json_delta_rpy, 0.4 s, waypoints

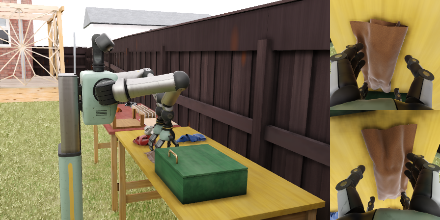R 431 -76 55, -1 0 -100, -100 0 1, 97, tips 0 -58 145, 23 56 147, 0 56 147, -23 56 147. L 433 68 54, -2 1 -100, 100 1 -2, 97, tips 0 58 145, 23 -56 147, 0 -57 147, -23 -57 147. Base. Camera -126 -1734 634, 31 94 -18, 95 -31 1

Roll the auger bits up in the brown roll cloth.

{"right": {"position": {"x": -3.2, "y": 1.2, "z": -4.3}, "rotation": {"roll": 0.0, "pitch": -0.3, "yaw": 0.0}, "grip": 0.86, "thumb": {"thumb_x": 0.0, "thumb_y": -7.3, "thumb_z": 0.0}, "index": {"index_x": 0.0, "index_y": 7.0, "index_z": 0.0}, "middle": {"middle_x": 0.0, "middle_y": 7.0, "middle_z": 0.0}, "ring": {"ring_x": 0.0, "ring_y": 7.0, "ring_z": 0.0}}, "left": {"position": {"x": -2.2, "y": -1.4, "z": -4.7}, "rotation": {"roll": -0.3, "pitch": -0.4, "yaw": -0.5}, "grip": 0.87, "thumb": {"thumb_x": 0.0, "thumb_y": 8.4, "thumb_z": 0.0}, "index": {"index_x": 0.0, "index_y": -8.1, "index_z": 0.0}, "middle": {"middle_x": 0.0, "middle_y": -7.0, "middle_z": 0.0}, "ring": {"ring_x": 0.0, "ring_y": -7.0, "ring_z": 0.0}}, "base": {"forward": 0.1, "left": 0.2, "turn_left": -0.1}}
